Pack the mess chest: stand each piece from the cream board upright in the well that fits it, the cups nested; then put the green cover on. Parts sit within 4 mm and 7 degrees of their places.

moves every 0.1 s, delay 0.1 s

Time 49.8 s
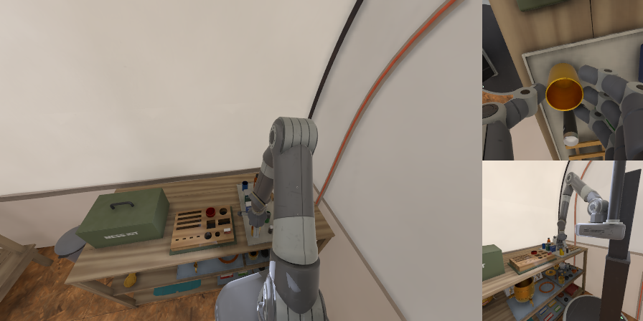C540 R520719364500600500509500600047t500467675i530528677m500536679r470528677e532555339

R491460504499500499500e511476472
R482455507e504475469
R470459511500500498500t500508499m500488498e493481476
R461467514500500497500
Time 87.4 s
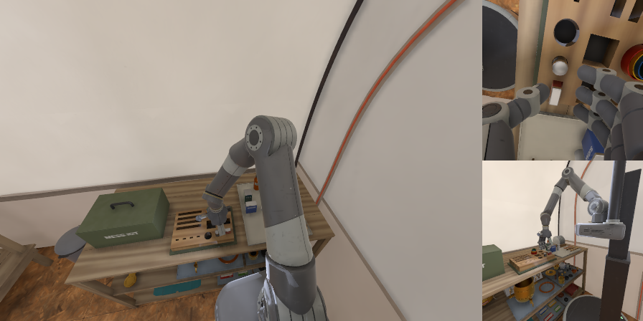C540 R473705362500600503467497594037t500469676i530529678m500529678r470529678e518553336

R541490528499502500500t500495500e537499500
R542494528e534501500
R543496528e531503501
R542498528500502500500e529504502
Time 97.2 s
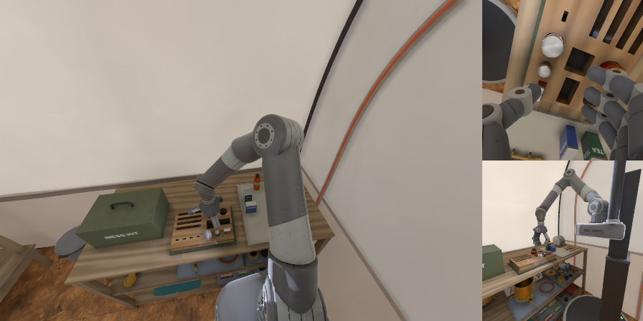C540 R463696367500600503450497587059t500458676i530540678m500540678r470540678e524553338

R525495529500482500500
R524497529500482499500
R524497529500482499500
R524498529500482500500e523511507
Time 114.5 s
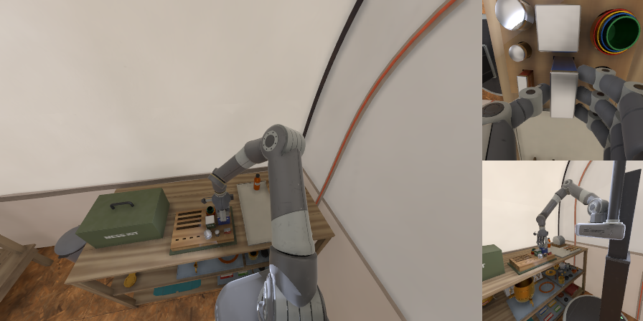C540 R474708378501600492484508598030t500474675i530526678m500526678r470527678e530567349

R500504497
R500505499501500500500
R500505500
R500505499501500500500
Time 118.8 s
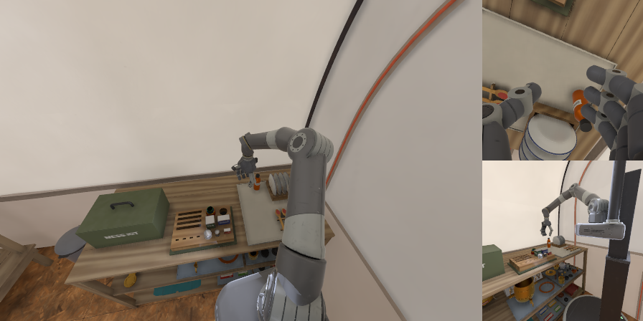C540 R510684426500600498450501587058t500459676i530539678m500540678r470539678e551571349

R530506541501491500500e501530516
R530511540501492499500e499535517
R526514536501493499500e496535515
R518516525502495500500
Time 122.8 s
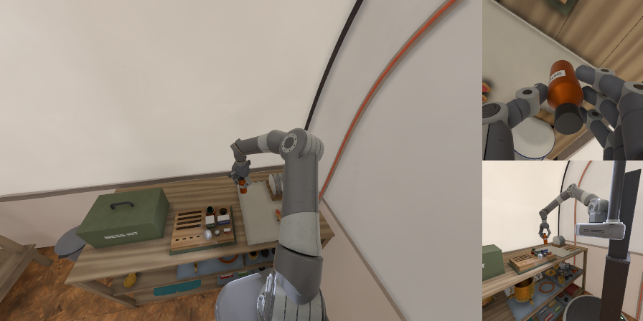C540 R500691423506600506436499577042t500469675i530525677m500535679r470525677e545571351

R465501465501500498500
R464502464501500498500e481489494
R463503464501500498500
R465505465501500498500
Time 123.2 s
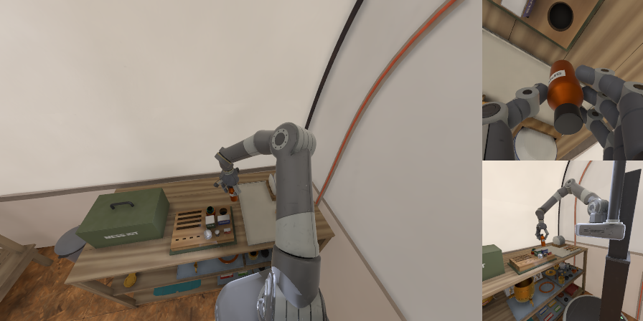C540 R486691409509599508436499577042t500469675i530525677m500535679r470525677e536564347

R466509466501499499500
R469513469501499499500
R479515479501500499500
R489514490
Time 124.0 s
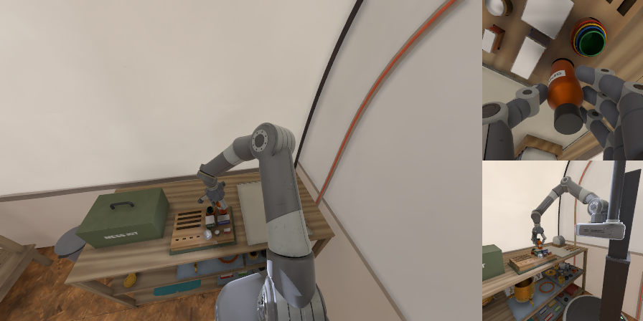C540 R468700392511599510436499576042t500469675i530525677m500535679r470525677e522564347

hold
hold
R501500499502500500500
R502501498504500501500
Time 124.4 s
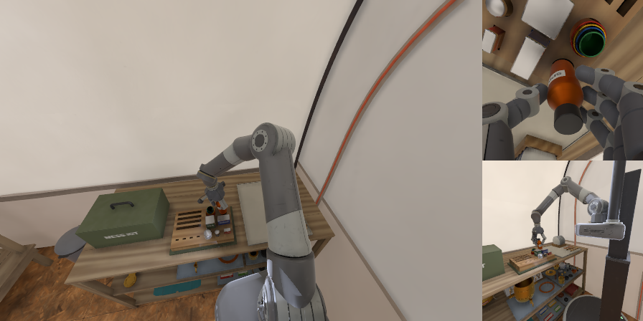C540 R468700392511599511436499576042t500469675i530525677m500535679r470525677e522564347

R502502498504500501500
R502504499
R500506501e502505504
R500508501499500501500e505507506
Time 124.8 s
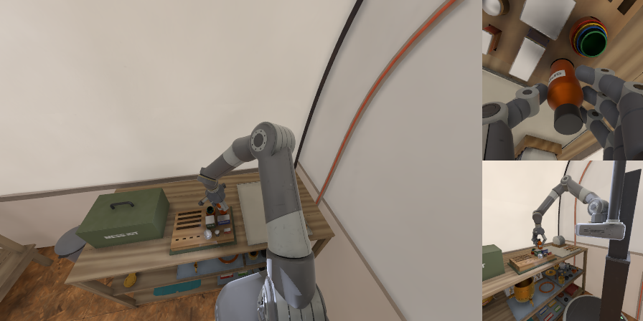C540 R469701391510598515436495576042t500469675i530525677m500535679r470525677e521562346

R505509504495500506500
R510511507492499510500
R510514507493500509500
R505516504496500505500
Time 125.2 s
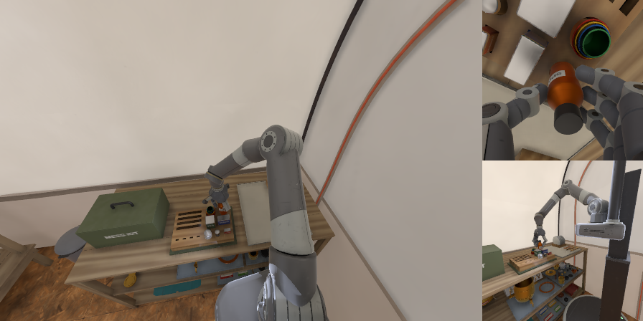C540 R471706393501600507436496576042t500469675i530525677m500535679r470525677e529567350

R500513501
R500508500500500501500
hold
hold
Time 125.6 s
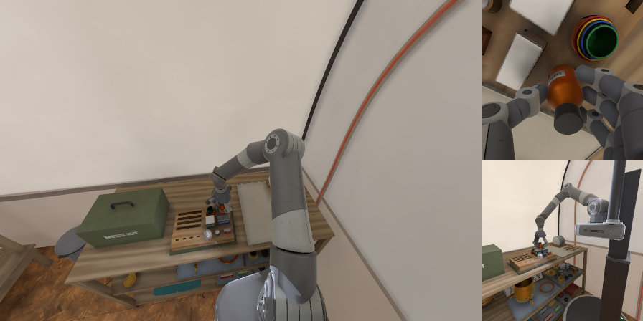C540 R472711394498600505436495577042t500469675i530525677m500535679r470524677e532572353

hold
R499500499t500505499m500490498
Rt500502500m500497499
Rt500499500i500501500m500501500r500501500
R500499500t500498500i500502500m500502500r500502500
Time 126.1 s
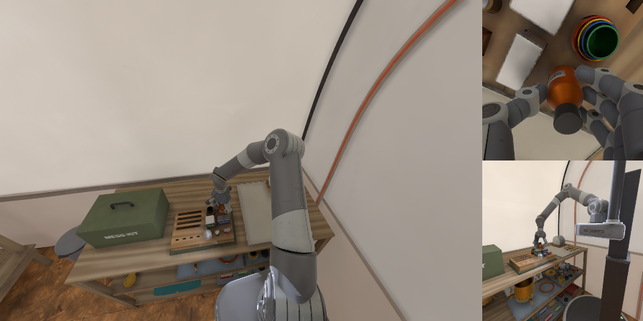C540 R472711393498600505436495577043t500469676i530525677m500535679r470525677e532572353

Rt500497500i500504500m500503500r500504500
Rt500496500i500505500m500504500r500505500
Rt500493500i500510501m500506500r500510501
Ri500509501m500502499r500509501
Ri500507501m500498499r500507501
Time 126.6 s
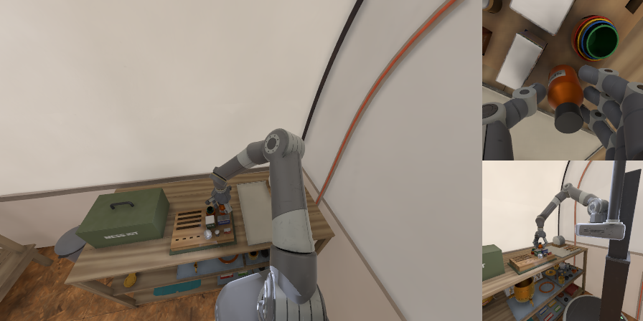C540 R472711393498600505436495577052t500464676i530530677m500540679r470530677e532572353

hold
R500498500i500502500r500502500
R500486500t500499500
R502472501
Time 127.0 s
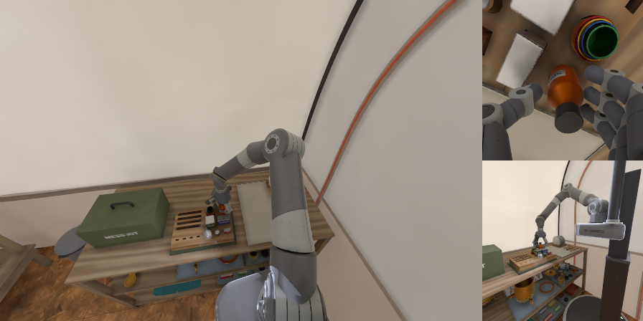C540 R472711393498600505436495577055t500461676i530537678m500539678r470537678e532572353

R508460503500498500500
R516455507500496500500e523477481
R528460512501493501500
R539469516501490502500t500504500i500496500m500496500r500496500
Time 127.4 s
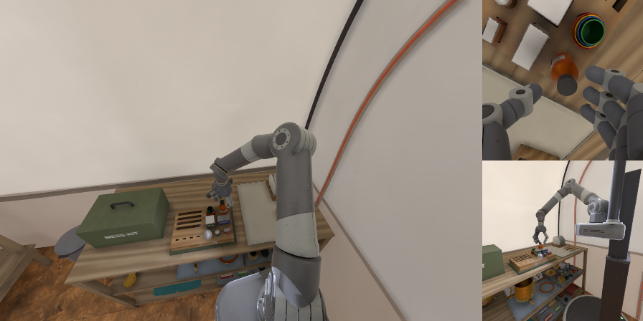C540 R475695395498600506434494574055t500460676i530538678m500538678r470538678e538563346

R546477519502488502500t500512500i500488500m500488500r500488500
R548483521502488502500
R548488521502487502500t500512500i500488500m500488500r500488500e539503489
R549491521502487502500t500512500i500488500m500488500r500488500
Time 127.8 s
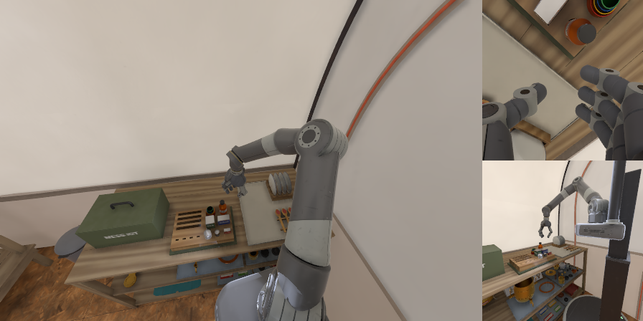C540 R493684403493599508422490562038t500468676i530529678m500530678r470529678e553558339

R551494522502487502500t500501500i500499500m500499500r500499500
R550496522502487502500t500505498i500498499m500498499r500498499
R550498521503487502500t500505500i500496500m500495500r500496500
R550499521503486502500t500504500i500497500m500497500r500497500e534518493
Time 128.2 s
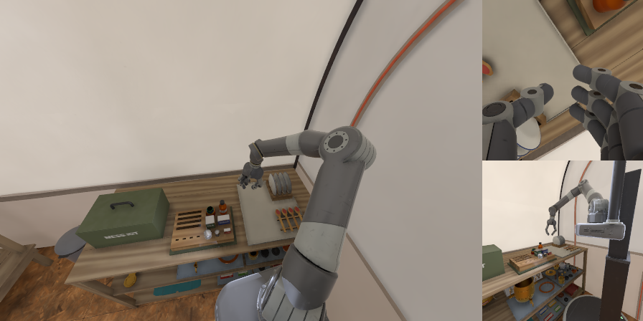C540 R512681412489599509413486547024t500475676i530522678m500522678r470522678e569562335

R550499522503486502500t500505498i500496499m500497499r500496499
R550500522502487502500t500499500i500499500m500499500r500499500
R549501522502487502500t500502500i500498500m500498500r500498500
R549502522503487502500t500500502i500499501r500499501
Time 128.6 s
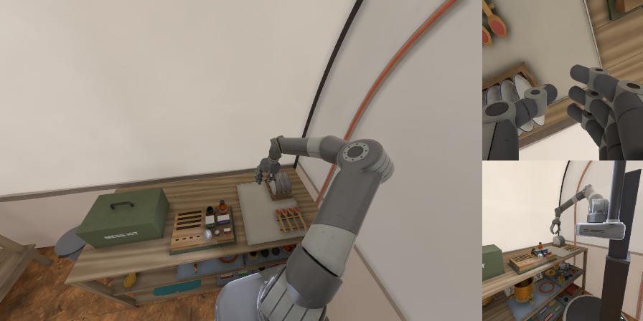C540 R537680423483598510405481525015t500481674i530518677m500518677r470518677e583571333

R551503522503487502500t500501500m500500501e521527500
R550503522503486502500t500505498i500497499m500498499r500497499e518530504
R549504522503486502500t500501500i500499500m500499500r500499500
R548505523503487502500
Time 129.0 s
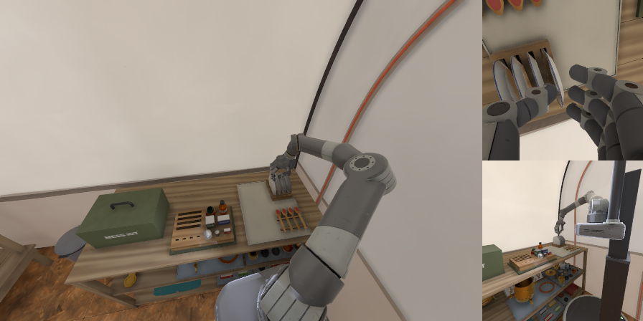C540 R559681432477597509403476504013t500482675i530517678m500517678r470517678e591583334

R545509522503487502500
R542511521503488501500t500499501i500501500r500501500
R531514517502491501500
R517515512502494500500
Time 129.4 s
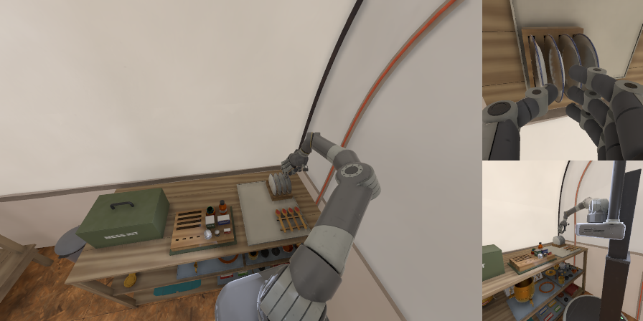C540 R579685442471595508405473484012t500481675i530516678m500517678r470516678e592597340

R507511506501497499500
R503504502501499499500
hold
hold
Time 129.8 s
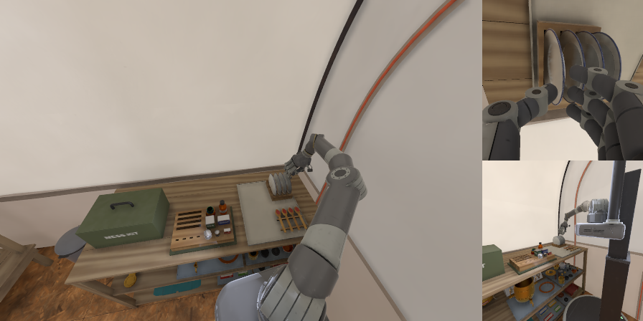C540 R584690445470595508406473478012t500481676i530517678m500517678r470517678e590604344

R499499501500500500500
hold
hold
R497508500
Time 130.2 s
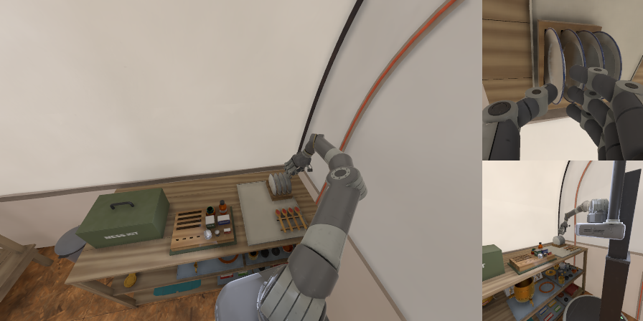C540 R584690446470595508406473478012t500481676i530517678m500517678r470517678e589604345

R495516500
R494519501
R495515501t500504500i500496500m500497500r500496500
R497510500t500505500i500495500m500496500r500495500
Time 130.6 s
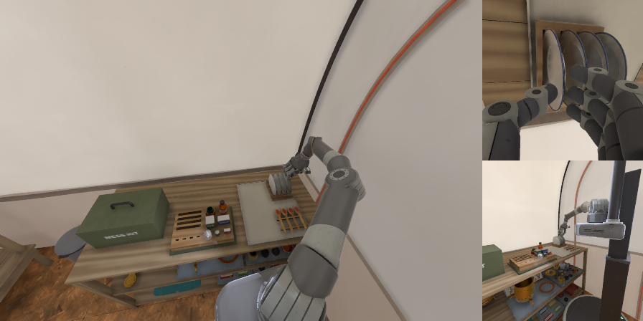C540 R582695446470595508406473478012t500481676i530517678m500517678r470517678e589606345

R499504500t500505500i500495500m500496500r500495500
R500501500t500505500i500495500m500496500r500495500
Rt500505500i500495500m500496500r500495500
R500500500t500500499i500495500m500500501r500495500
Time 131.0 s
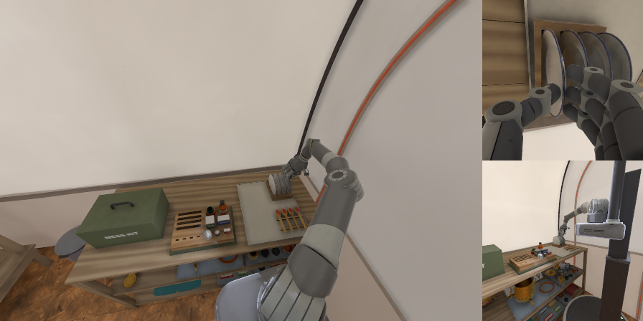C540 R581698446470595508406473478004t500485676i530512678m500513678r470512678e589608346

Rt500506497i500498499m500497499r500498499
Rt500513494i500495497m500493497r500495497
Rt500519491i500493496m500490495r500493496
R500498500i500492496r500492496
R500486500m500489495e502496497
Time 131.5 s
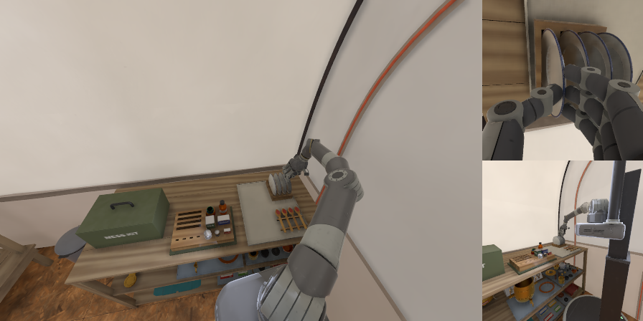C540 R581698446470595508406473478000t500488675i530509678m500512678r470509678e589608346

R500471500
R500457500
R499449500
R499446500
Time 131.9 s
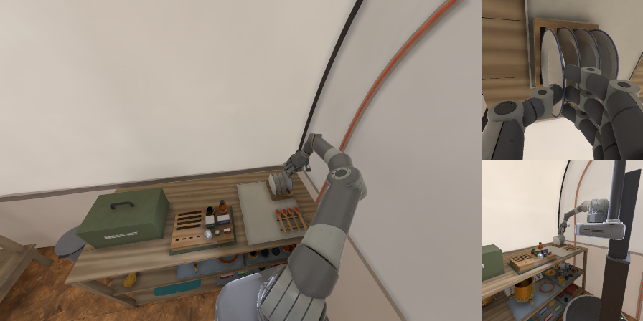C540 R581687446471595508406473478000t500489675i530509677m500512678r470509677e589602344

R498447499500501501500
R489451496500503501500
R478456491500506501500e502469484
R465467487500509501500e505468478
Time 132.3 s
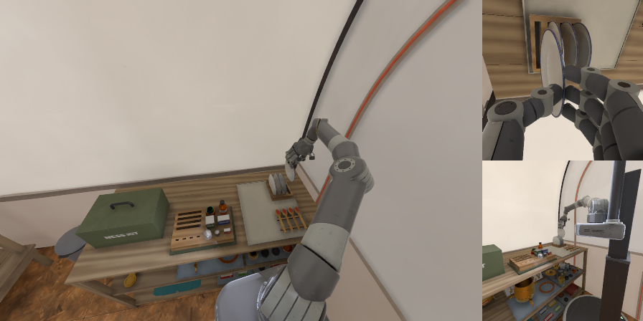C540 R579664445470595509406472480000t500489675i530509677m500512678r470509677e587590341

R457477484500512502500e505468475
R452485482500513502500e503469476
R450489481500513502500
R449493481500514503500
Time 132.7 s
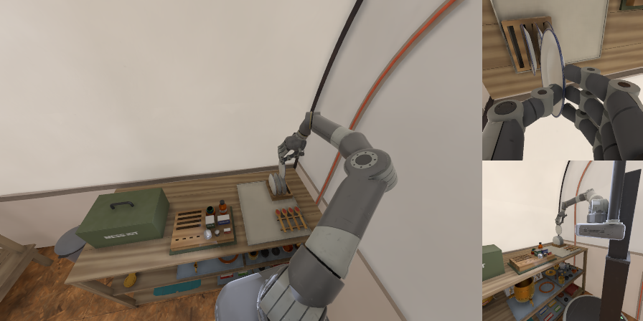C540 R562653439471595514404471496000t500489675i530509677m500512678r470509677e589575331

R450496482500514503500
R450497482500514503500
R450498482500514503500e487478489
R449499481500513502500e484479491
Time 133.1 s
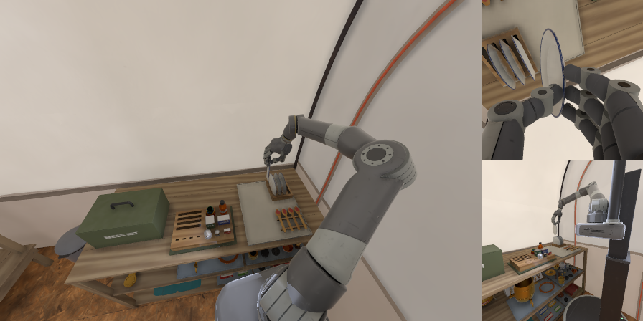C540 R539651431471594521407468517000t500489675i530509677m500512678r470509677e585563324

R449499481500513502500
R449499482500514503500
R450499482500514503500
R450500482500514502500
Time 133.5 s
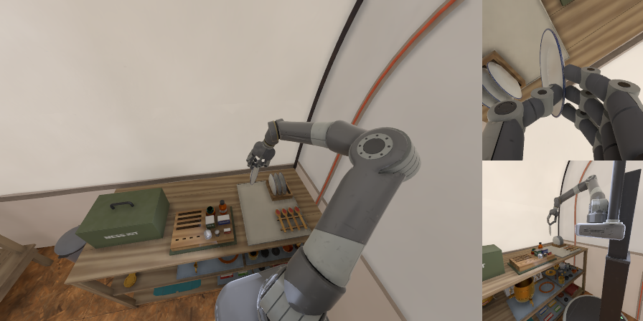C540 R517650423474593527413465536000t500489675i530509677m500512678r470509677e576553320

R450500481500514502500
R449500481500513502500e464482496
R449500482500513502500e463484497
R450501482500514502500e459485497
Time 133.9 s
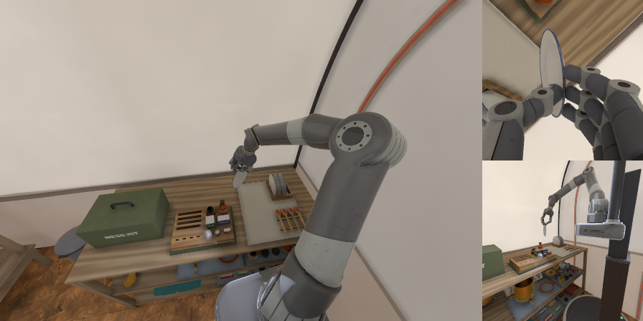C540 R495651414477592532424463553000t500489675i530509677m500512678r470509677e560544318

R449502482501514502500e458487496
R450502482501514502500
R452503482500513502500
R452505483500513502500e466499503
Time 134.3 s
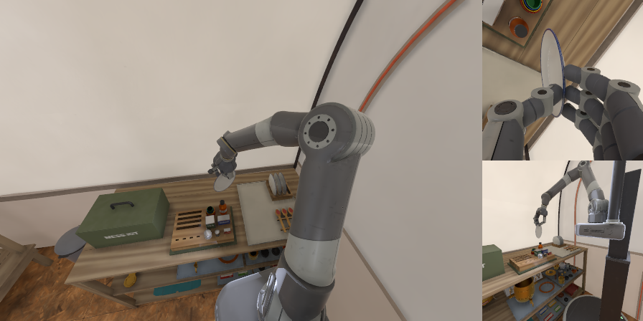C540 R473652407482591537437460567000t500489675i530509677m500512678r470509677e541538317

R452507483500513502500e467502506
R452509483500514502500e464504506
R451511482501514502500e462506507
R451514482501513502500
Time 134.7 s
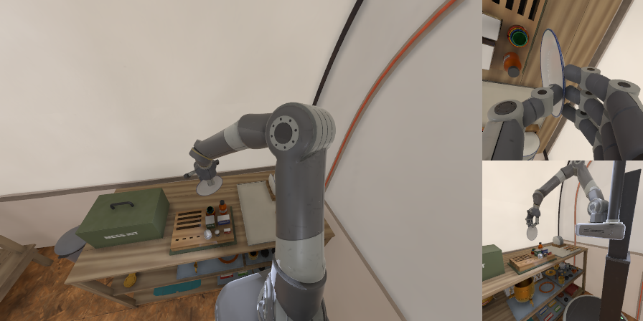C540 R452655399487591540453459578000t500489675i530509677m500512678r470509677e525539319

R453517483500513502500
R456523484500512502500
R458529485501511502500
R464535487501510502500
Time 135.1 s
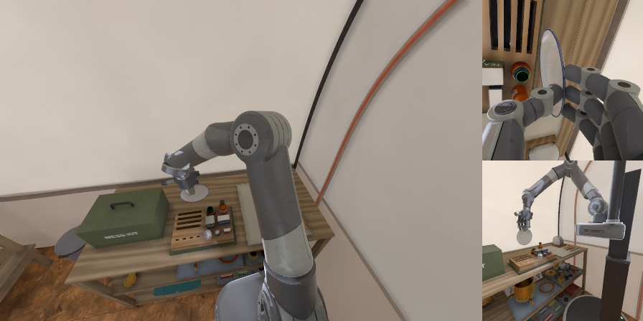C540 R431663391493591542471458586000t500489675i530509677m500512678r470509677e508545324

R472540490501508501500
R485536494500504501500e477522513
R494527498500501501500m500488495e488515510
R500515500e495508505
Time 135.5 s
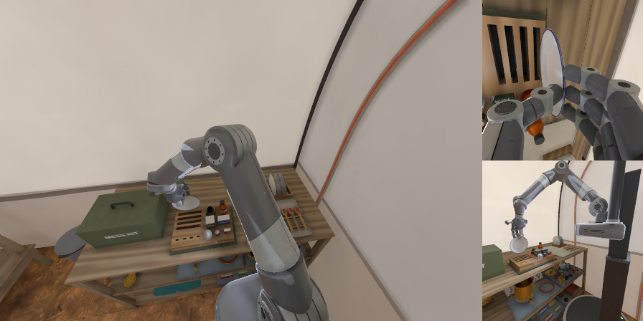C540 R419679387497590543481457589000t500489675i530509677m500512678r470509677e493555329

R500505499e498503502
R500501499
hold
hold
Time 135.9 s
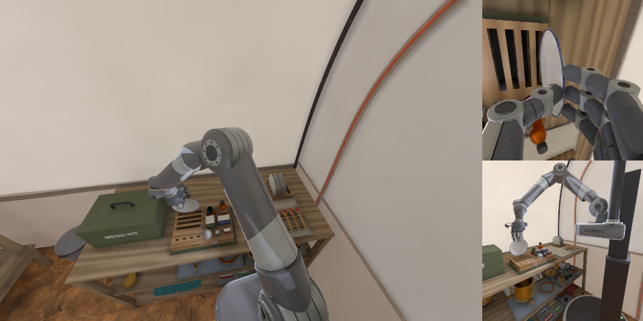C540 R418684387496590543482457588000t500489675i530509677m500511678r470509677e492557330

hold
R502502500500501500500
R503505500
R502508499500501501500
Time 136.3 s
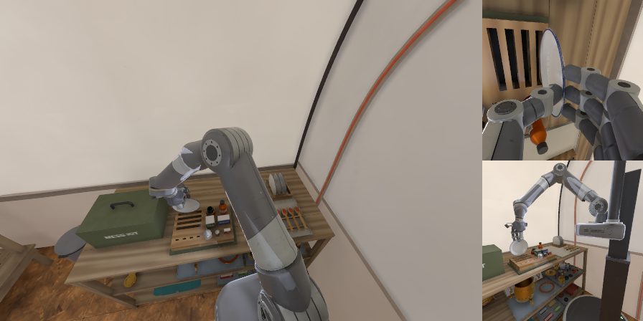C540 R419684387497590543482457589000t500489675i530509677m500511678r470509677e491557331

R501511499
R500514500
R500517501
R500517502
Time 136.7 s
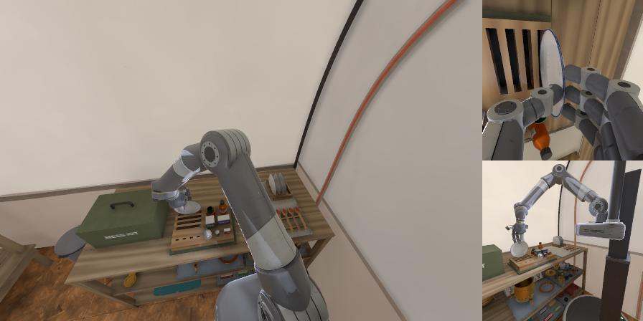C540 R419689387496590543483457589000t500489675i530509677m500511678r470509677e490559332

R500514502
R500510501
R500507501
hold
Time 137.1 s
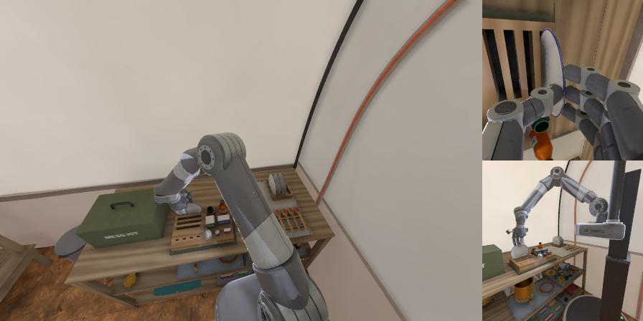C540 R419695387496590543483457589000t500489675i530509677m500511678r470509677e487563334

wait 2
R500501500t500512495i500494498m500490496r500494498
Rt500504498i500498499m500497498r500498499
Rt500499500i500501500m500501500r500501500
Rt500498500i500502500m500502500r500502500
Rt500497500i500503500m500503500r500503500
hold
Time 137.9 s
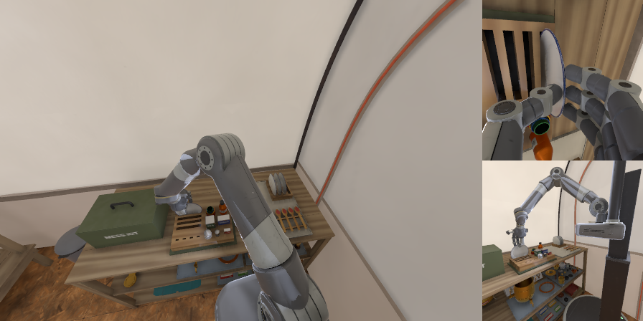C540 R419696387496590543483457589003t500487675i530511678m500514678r470511678e487564334

Rt500498500
Ri500502500m500499500r500502500
Rt500498500i500502500m500499500r500502500
Ri500502500
R501497499m500501500
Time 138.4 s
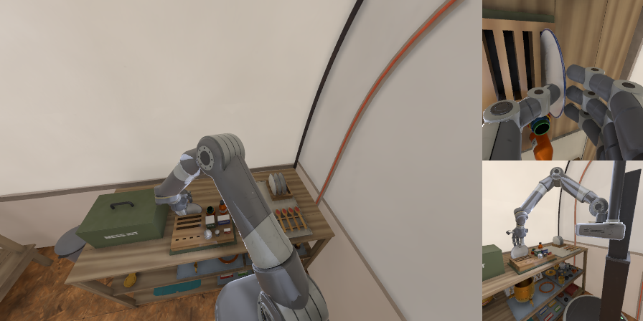C540 R419696387496590543483457589007t500485675i530514678m500515678r470514678e487564334

R501486497m500501500r500501500
R504474496500499499500
R520469500500495499500
R536472506500491499500t500498500i500502500m500501500r500502500e538473494
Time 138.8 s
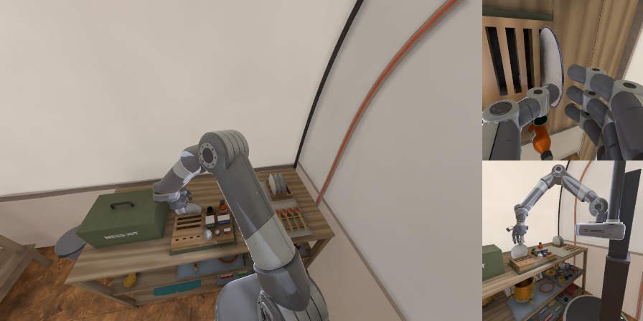C540 R421689386496590543481457588009t500483675i530515678m500515678r470515678e489560332

R547479513499488498500
R551486516499486498500m500501500
R552492517499485498500
R552494517499486498500
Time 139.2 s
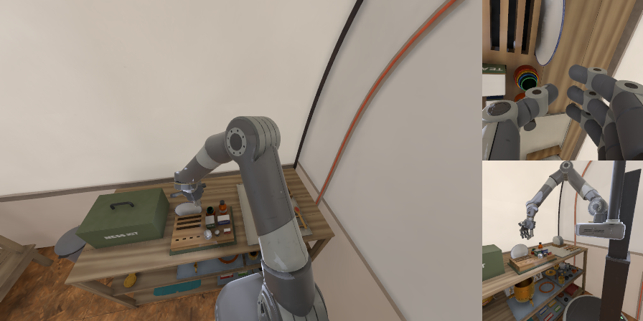C540 R441681392490590542464458583011t500482675i530516678m500516678r470517678e506549329

R552495518500486498500
R552496518500486498500e544496500
R550497517499486498500e546500502
R550497517499486498500e541500500
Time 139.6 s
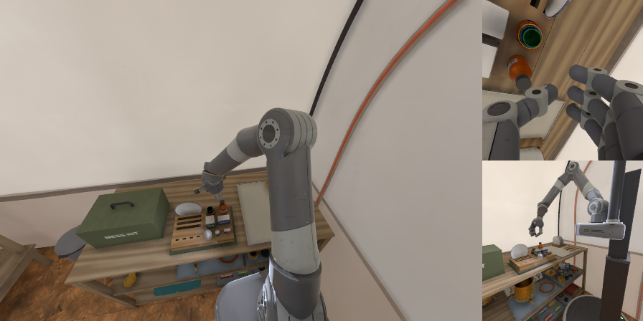C540 R463678400484591539446459573012t500482675i530517678m500516678r470517678e524545328

R549498518500486498500e537501499
R547499517500487498500e538504500
R547499517500487498500e539508501
R547499517500487498500e544512502
